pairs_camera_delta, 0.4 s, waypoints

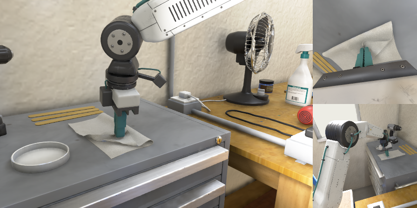R -88 64 642, -10 88 46, 39 46 -80, 2. Camera 1227, 1 -96 -27

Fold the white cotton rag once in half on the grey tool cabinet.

position x=-3 y=-11 z=+4 rotation rx=-11.6 ry=+1.2 rz=-4.9 grip=+1
